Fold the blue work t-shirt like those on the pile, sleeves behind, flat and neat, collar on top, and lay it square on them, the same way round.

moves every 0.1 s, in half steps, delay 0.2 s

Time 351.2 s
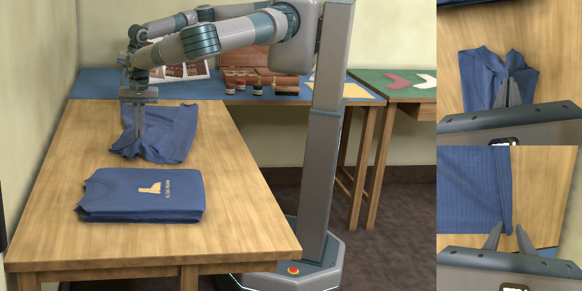C521 R406657795480598497402479500039e490576844 L437660672500600500401500489004e490562611

R516496545500506500500 L490498540500506500500 B501503512
R520496551500508500500 L491496544500506500500e458494533 B501503514
R521498558500508500500 L488496550500508500500 B501503515
R523498564500508500500 L485496555500508500500 B501504517
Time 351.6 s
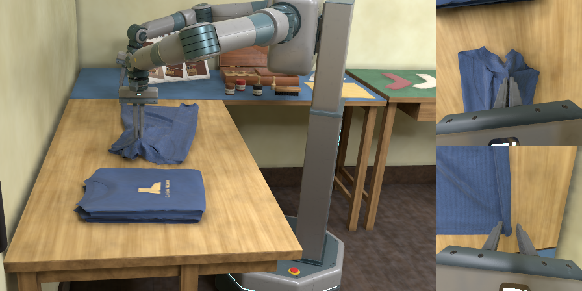C521 R405657793479598497402479499039e488575845 L437660671500600500401500489004e490562610

R525498569500510500500 L484498559500508500500 B501504518
R526498572500510500500 L484498563500510500500 B501504519
R528498577500510500500e525494560 L482498567500510500500 B501504520
R528498582500510500500 L482496571500512500500 B501505521
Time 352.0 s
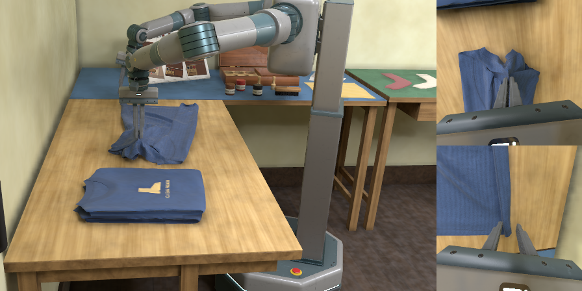C521 R405657793479598497402479499039e485575847 L438660670500600500401500488004e489561609

R531498585500512500500 L481498573500512500500 B501505522
R532498588500512500500 L481498575500512500500 B501505523
R533498590500512500500 L480498577500512500500 B502505523
R532498592498512499500 L478496580499512502500e439496560 B502505523
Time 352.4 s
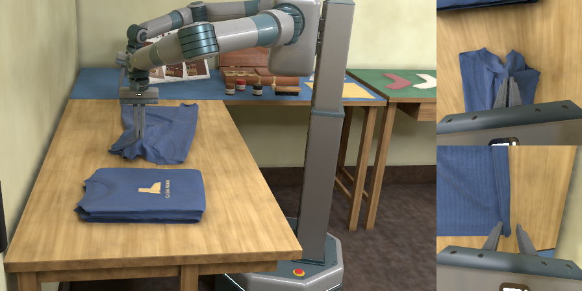C521 R405657792479598497402479499039e482574850 L438660669501600500401501488004e489561608

R531500594499512497500 L478498580499512502500 B502505524
R533500595501514498500e534494564 L475496581500512500500 B501506524
R534498593500514500500e539492569 L478496580502512501500 B501506524
R534496593500514500500 L478496580502512501500 B501505524
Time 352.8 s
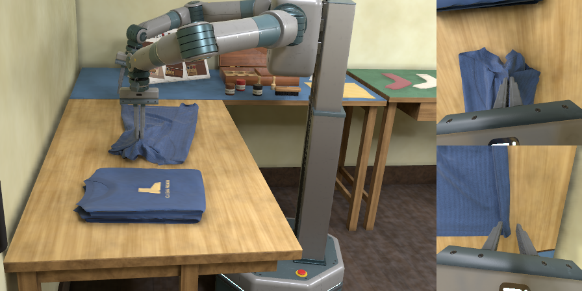C521 R405657791480598496402479498039e479573852 L438660669500600499401500488004e488561607

R532496592500512500500 L479498578500512500500 B502505524
R532498592500512500500 L478498580500512500500 B502505523
R531500589500512500500 L477498578500512500500 B501505522
R530500587500512500500 L478498576500512500500 B501505522
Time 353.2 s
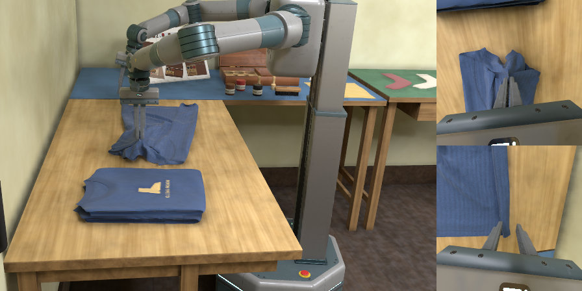C521 R405657791479598497402479499039e476572854 L438659668500600500401500487004e489561606

R529498584500512500500 L481496573499512502500 B501505522
R527498579500510500500e535492552 L481498569499512502500e453502553 B501505521
R526498576501510498500 L481500564500510500500e458504551 B501504519
R524498573501510498500 L483498560500510500500e458500551 B502504517
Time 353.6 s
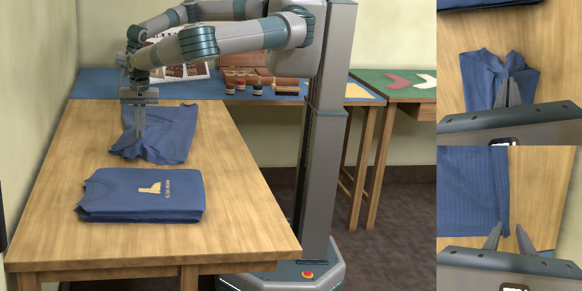C521 R405657791479598496402479499039e475572855 L439659668500600500401500487004e489562606

R523498568500510500500 L485498557500508500500 B501504516
R522498561500508500500 L484498552500508500500 B501503515
R520496556500508500500 L487496547502508501500 B501503514
R517496550500506500500 L489496543 B501503513
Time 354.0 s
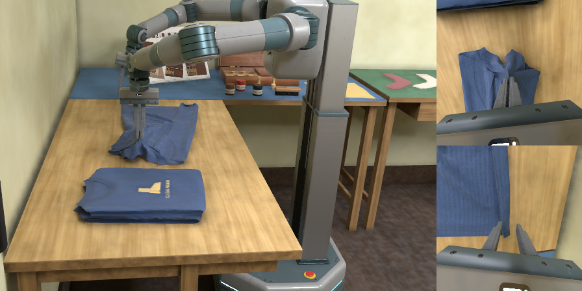C521 R405657791480598497402480499039e473571856 L438660668500600499401500488004e489562607

R516498543500506500500 L491500538500506500500 B500502511
R513498535e514494518 L493500530500506500500 B500502509
R512498530500504500500 L494498526 B501502507
R509498524 L495498520 B501501505
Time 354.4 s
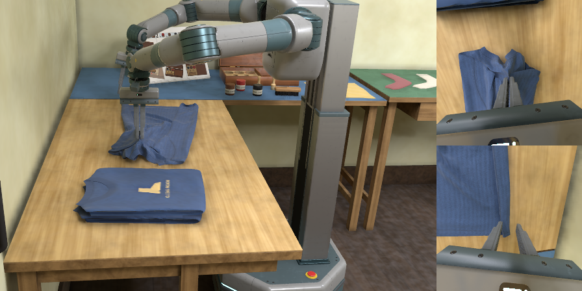C521 R405657791479598496402479499039e473571857 L438660669500600500401500488004e490563607

R508500517 L496500514500502500500 B500500503
R506498511500502500500
hold
R504496502
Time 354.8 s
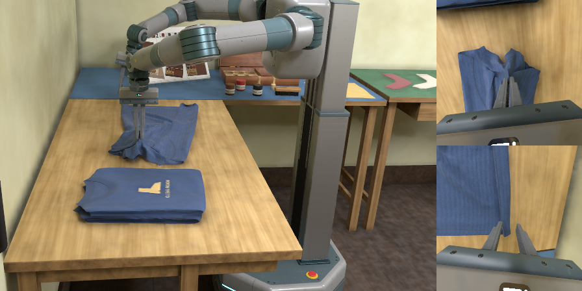C521 R405657792480598496402479499039e473569857 L438660670500600500401500488004e490563608

hold
hold
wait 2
R511494492500504500503
R522492481498510499506
